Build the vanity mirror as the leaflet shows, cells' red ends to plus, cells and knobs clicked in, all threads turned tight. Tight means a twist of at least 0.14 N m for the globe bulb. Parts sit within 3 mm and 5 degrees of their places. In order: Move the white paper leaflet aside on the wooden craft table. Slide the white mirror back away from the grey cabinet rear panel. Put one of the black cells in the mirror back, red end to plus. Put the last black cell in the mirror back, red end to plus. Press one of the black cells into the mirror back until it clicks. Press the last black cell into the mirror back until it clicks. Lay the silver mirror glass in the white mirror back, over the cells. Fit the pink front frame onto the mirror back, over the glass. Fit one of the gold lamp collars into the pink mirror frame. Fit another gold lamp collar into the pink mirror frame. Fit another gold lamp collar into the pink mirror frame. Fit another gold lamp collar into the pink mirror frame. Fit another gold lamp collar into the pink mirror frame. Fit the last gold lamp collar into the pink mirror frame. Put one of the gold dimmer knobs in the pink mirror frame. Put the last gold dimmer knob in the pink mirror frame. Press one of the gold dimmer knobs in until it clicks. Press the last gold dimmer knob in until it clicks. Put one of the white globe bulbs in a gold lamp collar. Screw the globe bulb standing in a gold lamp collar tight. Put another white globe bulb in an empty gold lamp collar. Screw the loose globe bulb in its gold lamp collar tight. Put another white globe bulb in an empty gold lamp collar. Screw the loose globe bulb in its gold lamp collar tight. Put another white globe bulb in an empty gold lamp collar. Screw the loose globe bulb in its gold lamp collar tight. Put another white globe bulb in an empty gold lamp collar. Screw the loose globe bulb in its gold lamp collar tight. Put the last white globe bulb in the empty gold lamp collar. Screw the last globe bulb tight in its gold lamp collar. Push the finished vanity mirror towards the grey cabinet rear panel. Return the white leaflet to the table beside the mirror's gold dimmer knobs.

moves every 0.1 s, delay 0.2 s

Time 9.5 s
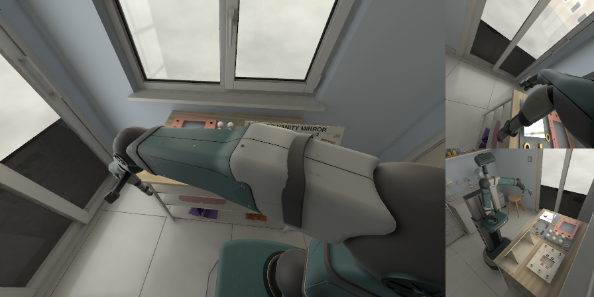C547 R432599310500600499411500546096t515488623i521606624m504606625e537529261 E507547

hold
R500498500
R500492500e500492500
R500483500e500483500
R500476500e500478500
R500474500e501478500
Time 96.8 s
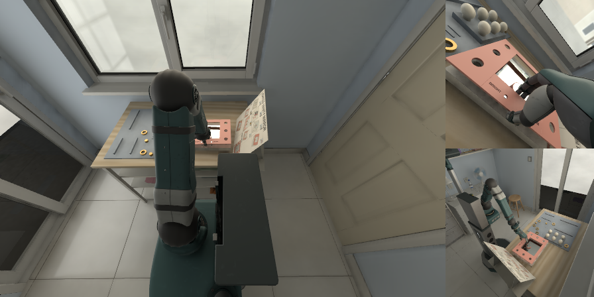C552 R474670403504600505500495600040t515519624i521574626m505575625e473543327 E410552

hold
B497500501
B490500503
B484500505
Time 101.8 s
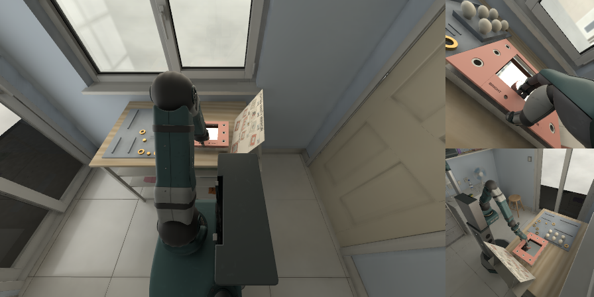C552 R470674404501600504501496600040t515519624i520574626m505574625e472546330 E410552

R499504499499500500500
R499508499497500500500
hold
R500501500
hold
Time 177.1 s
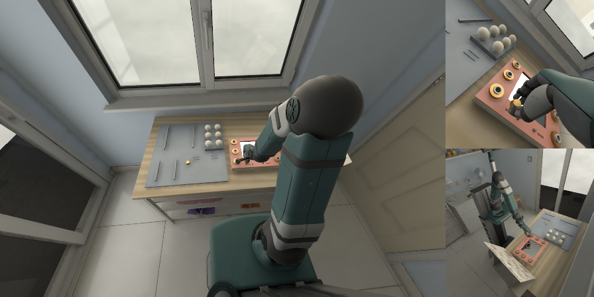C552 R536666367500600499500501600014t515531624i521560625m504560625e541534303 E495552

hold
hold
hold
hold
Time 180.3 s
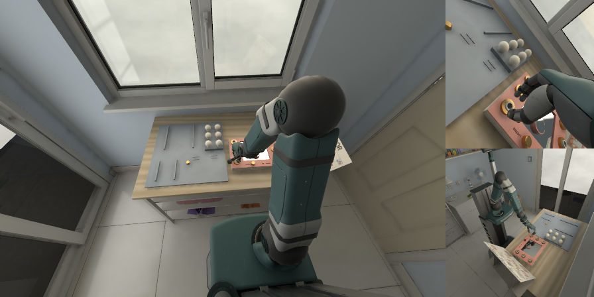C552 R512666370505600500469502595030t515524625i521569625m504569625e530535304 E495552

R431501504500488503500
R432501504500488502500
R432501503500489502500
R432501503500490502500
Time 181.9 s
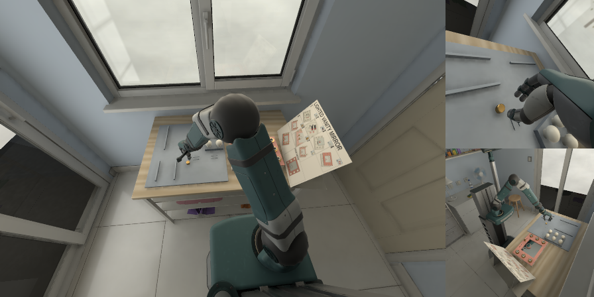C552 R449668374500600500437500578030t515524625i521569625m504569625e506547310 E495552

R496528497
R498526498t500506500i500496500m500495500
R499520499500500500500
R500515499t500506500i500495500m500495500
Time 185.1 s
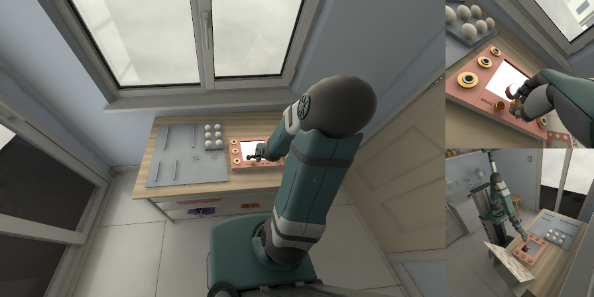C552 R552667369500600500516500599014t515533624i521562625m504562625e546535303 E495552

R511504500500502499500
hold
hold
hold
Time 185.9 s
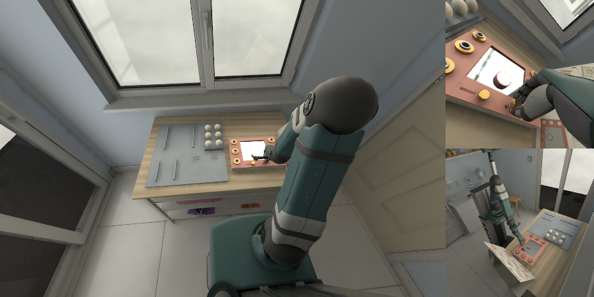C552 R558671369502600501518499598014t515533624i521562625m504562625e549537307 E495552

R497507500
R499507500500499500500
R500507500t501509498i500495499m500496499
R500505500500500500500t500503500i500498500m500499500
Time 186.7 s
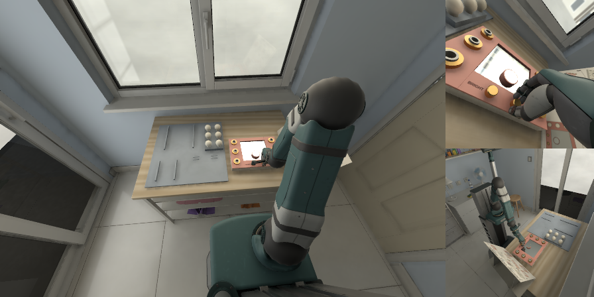C552 R557675368503600502516498599020t515530624i522564625m504564625e549539311 E495552

Rt500496500i500503500m500504500
Rm500502500
hold
hold
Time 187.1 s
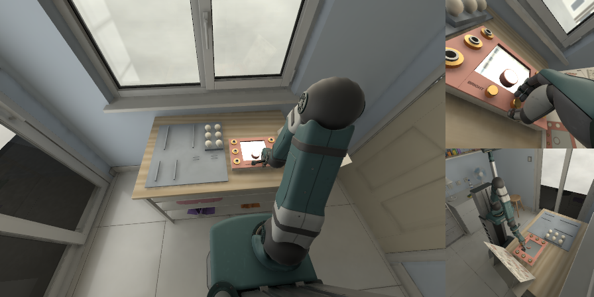C552 R557675368503600502516498599028t515525624i522568625m504569625e549539311 E495552

R500494500i500501500
R500487500
R500484500
R500486500t500505500i499496500m500495500
R500492500
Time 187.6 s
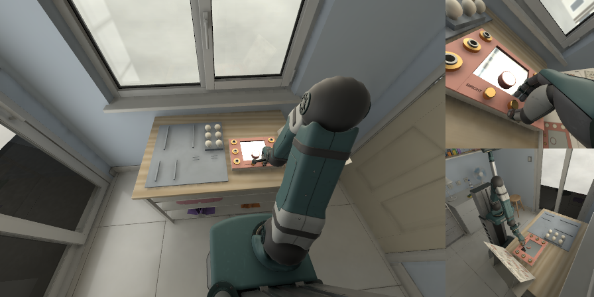C552 R557671369503600502516498599029t515525624i522569625m504569625e548537307 E495552

R500497500500501501500t500505500i500496500m500495500
R500499501499501501500t500504500i500496500m500494500
R501499501499501501500t500504500i500496500m500495500
Rt500504500i500496500m500494500
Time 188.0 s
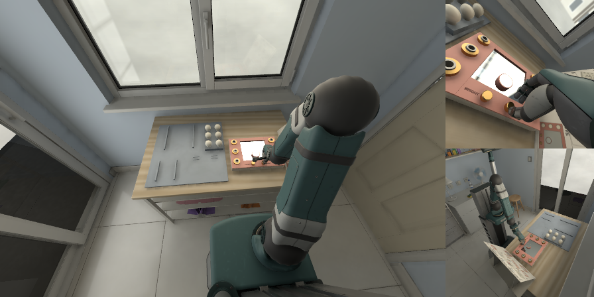C552 R557668369502600501517498599018t515531624i521564625m504563626e548535304 E495552

R500499500500501501500t500505500i500496500m500494500
R500499501t500505500i500496500m500494500
R501499501500501501500t500505500i500495500m500494500
R501500501499501501500t500505500i500495500m500495500
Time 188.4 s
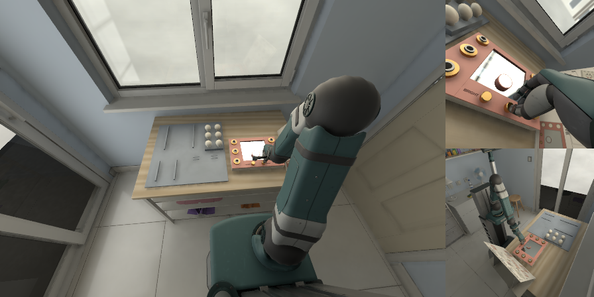C552 R557668369501600501518499598006t515536625i521559625m504555626e548535304 E495552

R500499501499501501500t500505500i500495500
R500499500t500504500i500495500
R500500500t500506498i500496499m500498499
R500505500t502522490i499486493m501493495
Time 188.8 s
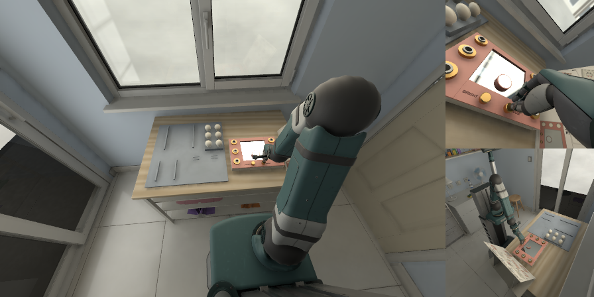C552 R557668369500600500519500598000t515541625i521553626m504551626e548535304 E495552

R500510500t503529486i498482491m501491494
R500512500t503520491i498487494m501494497
R500511499t501510496i498493497m500497499
R500510499t500501499i499498499m499500500
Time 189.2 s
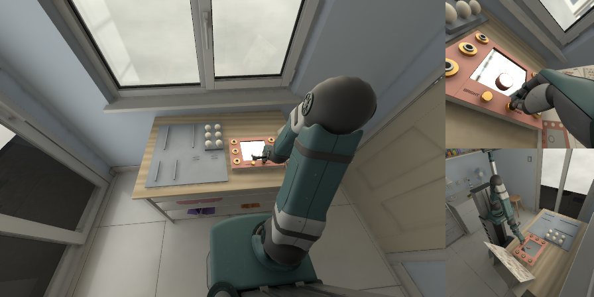C552 R557671369500600500519500598000t515546623i522552625m505549624e548537307 E495552

R500512498t501508497i500493498m499498499
R500515498t504527485i499480490m501491495
R501517498t507537476i497472484m502485492
R501510499t506533480i498475486m501487493
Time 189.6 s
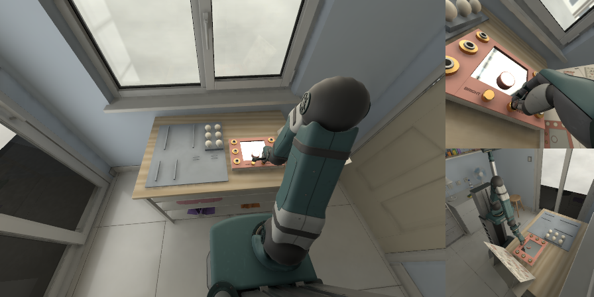C552 R557672370500600501520499598000t514546623i521554626m504549624e549538310 E495552

R501501498t505528485i499478489m500490495
R496491498499499500500t504522489i498482491m501492497
R488483498500497500500t503518492i498485493m500494497
R473486498500492500500t502518492m499496497
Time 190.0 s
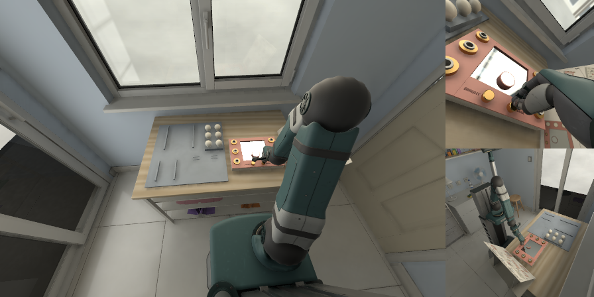C552 R556671369500600500519500598000t515548622i521553625m506547624e548537307 E495552

R462496497500489500500t502520491i499484493
R468504498500491500500t504520490i501482492m500495497
R481508498t504521489
R491511499500498501500m500494496
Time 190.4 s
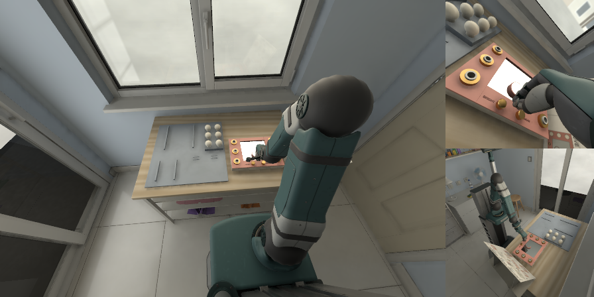C552 R544669368501600501506499600000t516550622i525550625m504547624e543535304 E495552

R496511500t502515492i494491495m501495497
R499511500t500503498i496498499m500499499
R500511499500500500500t500495502i498502502m500502501
R500513498t499489504i501506504m499505504
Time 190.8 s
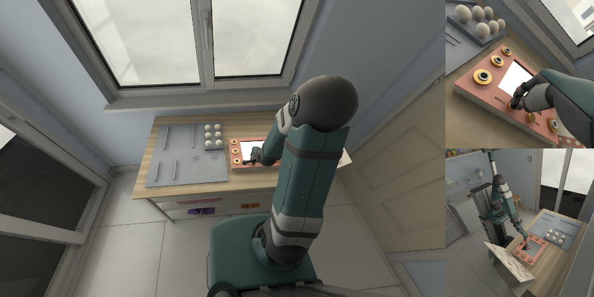C552 R542672368500600501505499600000t514557618i521545622m504545622e543537308 E495552

R500516497t499489503m500505504
R500517497i502507504m499506504
R500517496t498491502i503508503
hold
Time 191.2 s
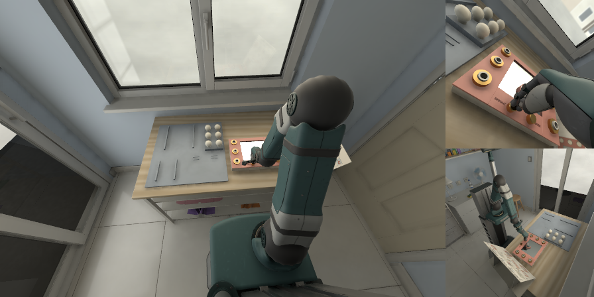C552 R542673369500600502505498600000t514554618i521542622m504542621e542538310 E495552

Rt497493502i504510503
Rt496494502i504509503m498509506
Rt495494501i505509503
hold
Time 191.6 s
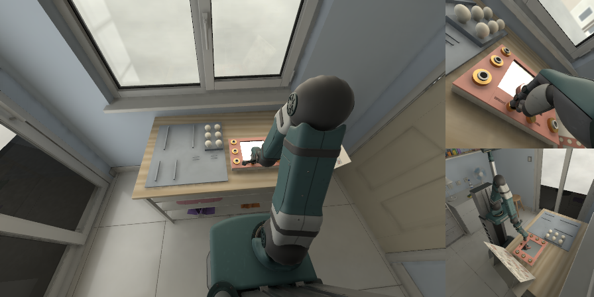C552 R542673369500600502505498600000t515552618i522543623m505539619e542538310 E495552

R500511498t494494501i505510503
R501502499m497511507
R504491500498501500500
R510480501499503500500t494494501
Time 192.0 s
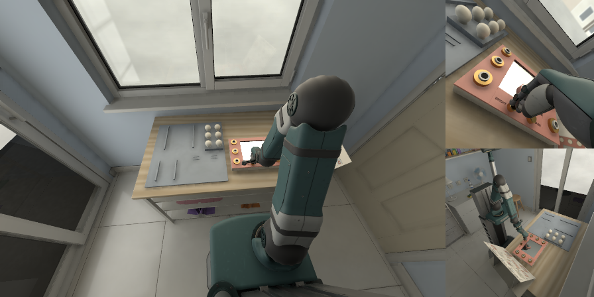C552 R541672368500600501505499600000t515551618i524545624m505539619e542537308 E495552

R524474501500506500500
R539477502500510500500
R543482504500511500500
R537487503500510500500m496511507
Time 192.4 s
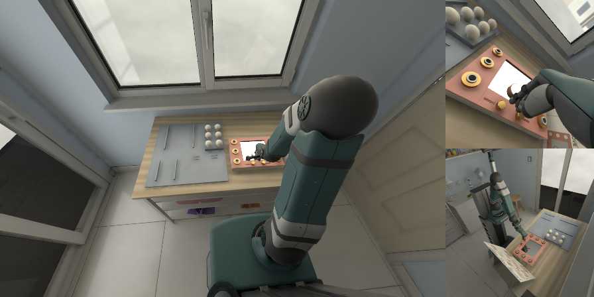C552 R551663368500600500514500599000t515551617i525546624m505539619e545533299 E495552

R525492501500506500500
hold
Ri502507502
hold
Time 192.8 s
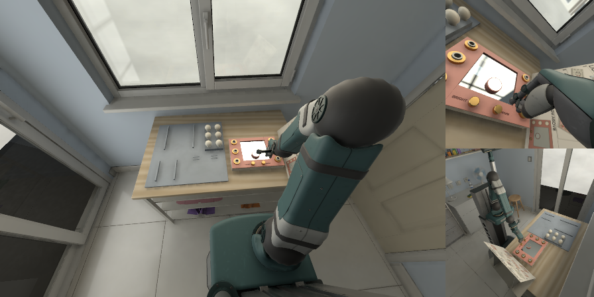C552 R561660369500600500524500597000t515551617i525547624m505539619e547532296 E495552

R501500499t494493502
Rm496511508
R500500500t495496500i503507502m496509507
Rt494486503i504516504m495514509
Rt492471506i506533505m495532512
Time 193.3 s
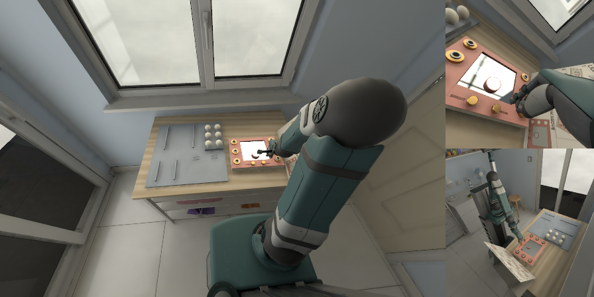C552 R561659369500600500524500597000t515551617i525547625m505539620e547532296 E495552

Rt493450505i504546501m495547509
Rt499449501i501540497m503552500
Rt503466498i499523497m504536496
Rt502483498i499514497m504516496
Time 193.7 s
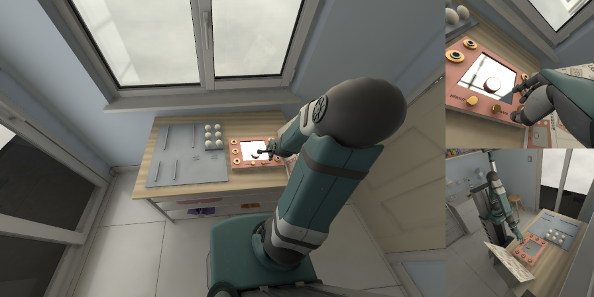C552 R561659369500600500524500597081t509499623i530596627m501595631e547532296 E495552

Rt501493499i497508498m503507497
Rt501497500m502504498
R499500501t503507502i497497501m502498498
R491493509500497500500t503520502i498486502m501489499
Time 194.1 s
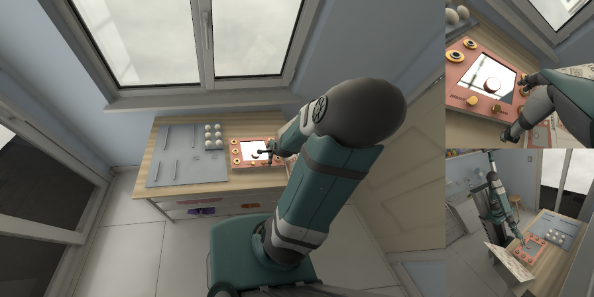C552 R561660369500600500524500597096t511489622i527605624m505606627e547532296 E495552

R481487520500494500500
R469489532500490500500t501514501i499491500m500490500
R459496541500488500500t501509500i499494499m500489499
R454500547500488500500t501502500i499493499m501489499
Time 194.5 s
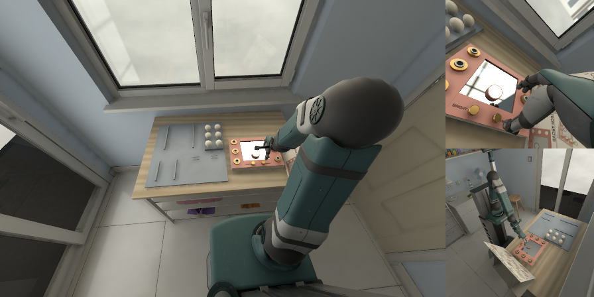C552 R554656377500600500515500599070t514508624i525591626m506594626e545532297 E495552

R452500548501488500500t501500500i499492499m501489499
R451500547501489500500t500502500i500496499m501495500
R451500547501490501500i500495500m500496500
R451500548501491501500t501511500i500495500m500495500
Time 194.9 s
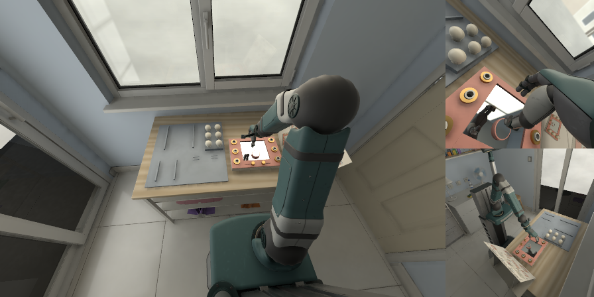C552 R532656399501600500496500600055t515512624i524582625m507581625e540537309 E495552

R452500547501492501500t500502500i500498500m500498500
R452500547500492501500
R452501547500493500500
R453501547501493500500
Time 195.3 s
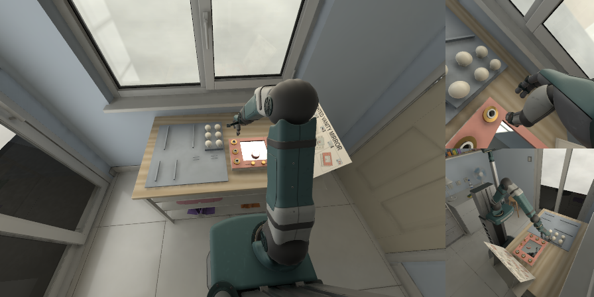C552 R515655416500600500486500599048t515516624i524579625m507579625e533546321 E495552

R454501545501494501500
R461502538501495501500
R470503530
R483502517501498501500
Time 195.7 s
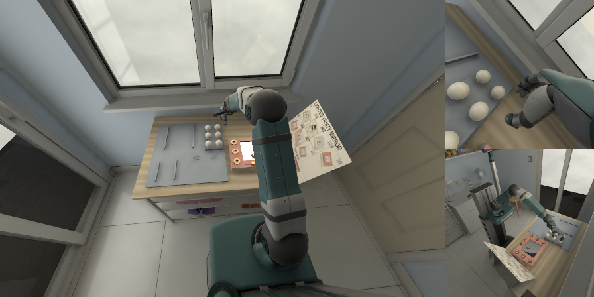C552 R497656434500600499477501597049t515515624i524580625m507579625e525560333 E495552

R493501506501499500500
R499500500
hold
R500502500
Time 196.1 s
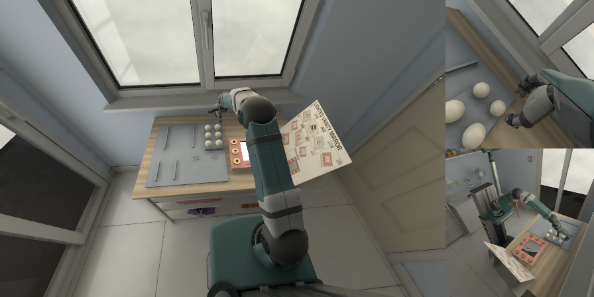C552 R493657439500600500475500597049t515515624i524580625m507579625e523564336 E495552

R497512499
R493524499500499500500
R493529499
R496528500t500504500i500495500m500496500
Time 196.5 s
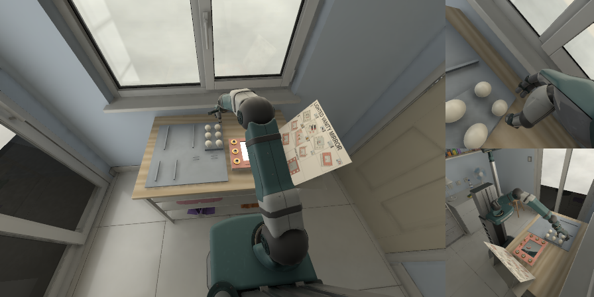C552 R491663439500600500474500597049t515515624i524580625m507579625e522566337 E495552

R498523500m500495500
R499521500t500504500i500495500m500495500
R500513500t500503500i500495500m500495500
Rt500503500i500496500m500495500
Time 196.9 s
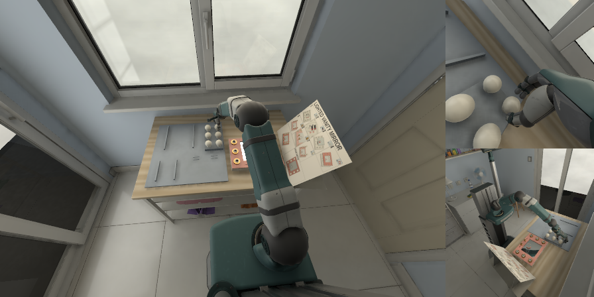C552 R490672439500600500474500597041t515518624i524575625m507574625e521572340 E495552

Rt500503500i500496500m500495500
R500500500t500503500i500496500m500495500
Rt500499500i500496500m500501500
Rt500502500i499500500m500499500
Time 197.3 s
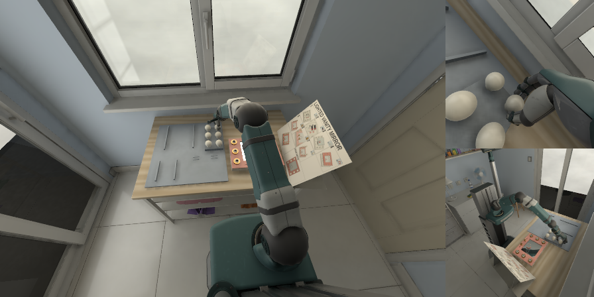C552 R490673439500600500474500597035t515520624i524570625m507570625e521573340 E495552

Rt501509499i499498500m500497499
Rt501514498i499496499m500494498
Rt501510498i500496499m500495498
R500495500t501510498i500494498m500493498
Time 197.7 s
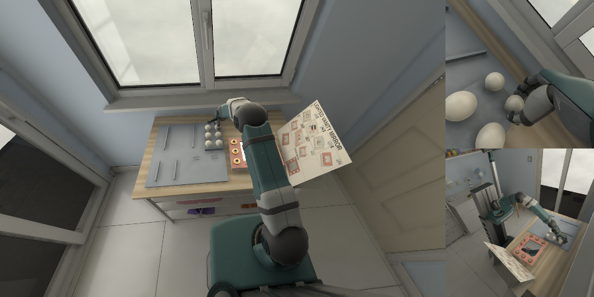C552 R490673439500600500474500597034t515521624i523570626m507570625e521573340 E495552

R500490500t501511498i500494499
R500486500
R501483499
R502473499t500512498i499495499
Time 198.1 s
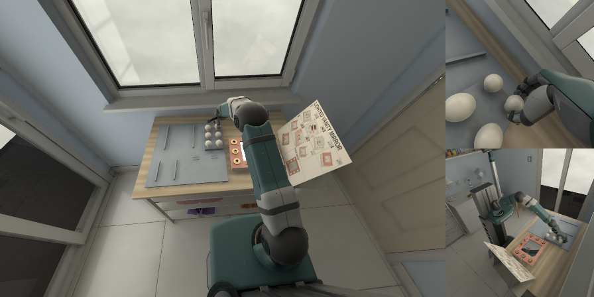C552 R490669439500600500474500597033t515521624i524569625m507569625e521571339 E495552

R506463496500501500500
R521467485500503500500t501513498
R538479472500505500500
R550491464500507500500t501514497i499494498m499493498
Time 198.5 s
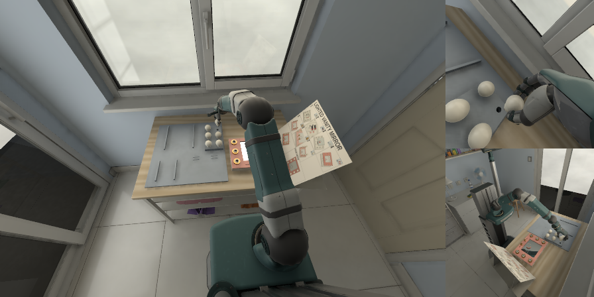C552 R494657436500600501476499597033t515521624i524569625m507569625e524561334 E495552

R556499460500508500500t501515497
R558504459499509500500
R559505458499510500500
R560504459499511500500
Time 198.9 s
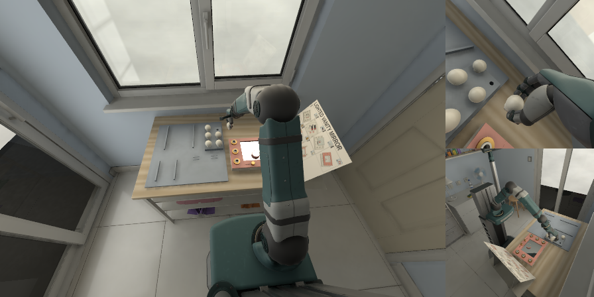C552 R519656418499600501489499599032t515521624i524569625m506569625e533548323 E495552

R560504459499511500500
R560504459499512499500
R561504459499512499500
R561504459500513500500
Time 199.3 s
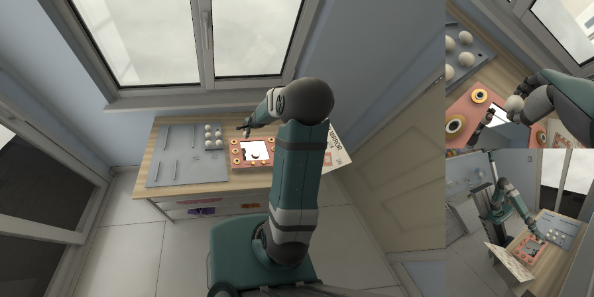C552 R540657402499600501504499600032t515521624i524569625m506569625e542540313 E495552

R561504458500514500500
R559505459499515500500
R555505463499514500500
R546506470499512499500
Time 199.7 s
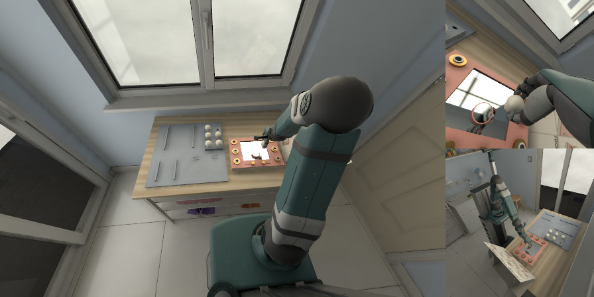C552 R564659385499600501524499597032t515521624i524569625m506569625e549536305 E495552

R535507477499509499500
R522505486
R510502494500502500500
R504500499500501500500
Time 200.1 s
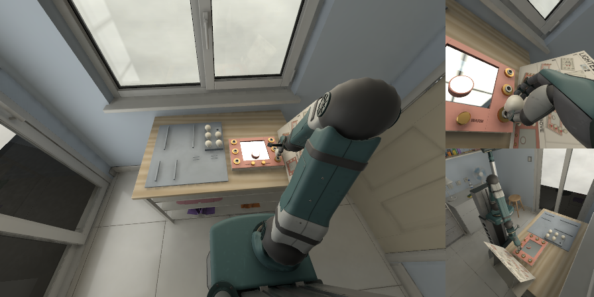C552 R578661376500600500536500593032t515521624i524569625m506569625e554535302 E495552

R502500500
hold
hold
R500504499
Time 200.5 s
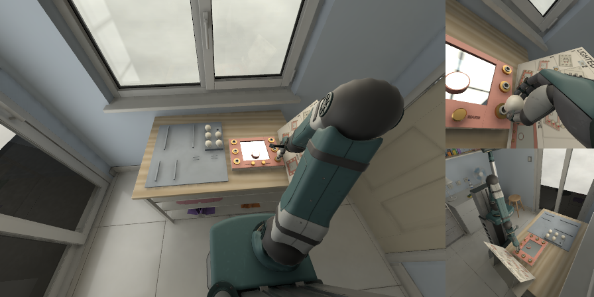C552 R579661375500600500537500593032t515521624i524569625m506569625e554535302 E495552

R501508499
R501508499
R500506500
R499505500
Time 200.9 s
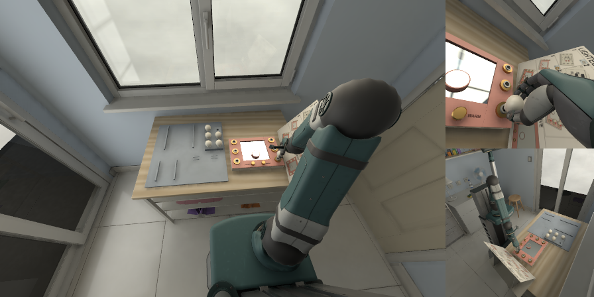C552 R579664375500600500537500593032t515521624i524569625m506569625e555536304 E495552

R500505500
R500504500
Rt499514497i499493499
hold
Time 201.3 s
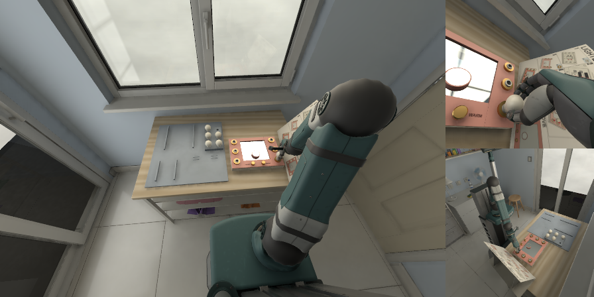C552 R579665375500600501537499593032t515522624i524569625m506569625e556537305 E495552

hold
Rt500507499i500497499m500496499
Rt501500500i500500499m500499500
Rt500498500i500502500m500502500
Rt500496500i500504500m500504500
Rt500494500i500507501m500508500
Ri500506500m500507500
Rt500498500i500503500m500504500
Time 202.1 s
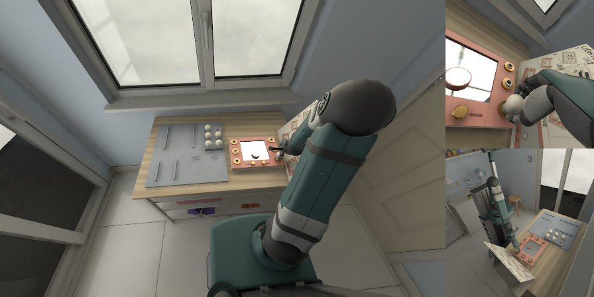C552 R579666375500600500537500593041t515517624i524574625m506574626e556537305 E495552

Rt500501500
R500500501495495499500
R499500503485485496500
R498501505477477495500
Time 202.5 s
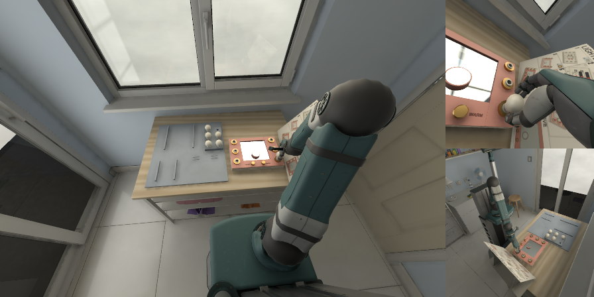C552 R579666375501600498535502594046t515516624i524577625m506578626e556537306 E495552

R498501505473472496500
R498502505472469498500
R498502504473468501500
R498502503476470502500
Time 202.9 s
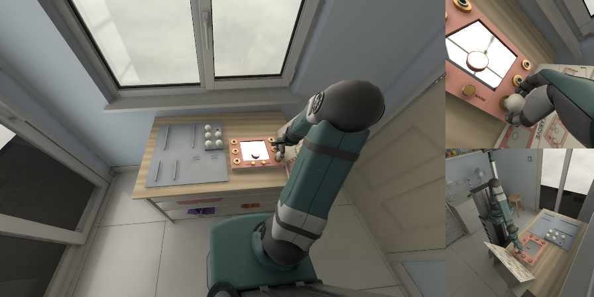C552 R579666376516591461492540591046t515516624i524577625m506578626e556541312 E495552

R498501502481474504500
R497501501487476503500t500501500i500499500m500499500
R497501499494474501500
R497500497498465500500
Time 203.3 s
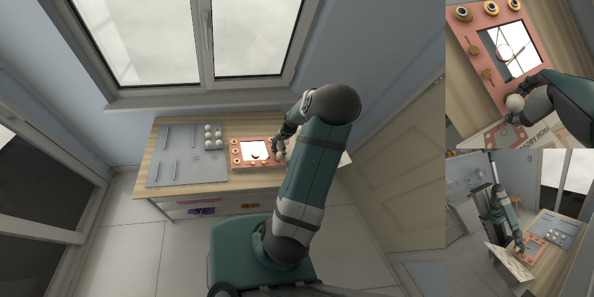C552 R579666376532580449459560569045t515517624i524577625m506577626e557548321 E495552

R497499495500453500500
R496500494500444500500
R497500494500441500500
R499500494500441500500
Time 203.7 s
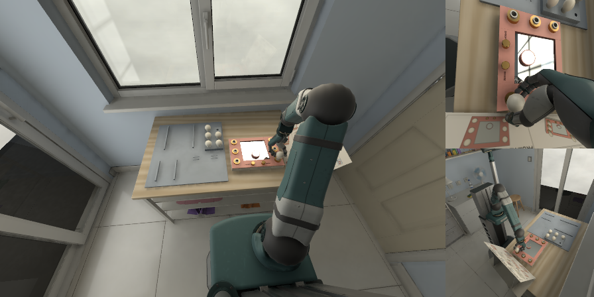C552 R578666375555580476427560533044t515517624i524576625m506577626e555546320 E495552

R501500494500441500500
R502500494500441500500
R503500494499441500500
R504500496500447500500t500505500i500495500m500494500
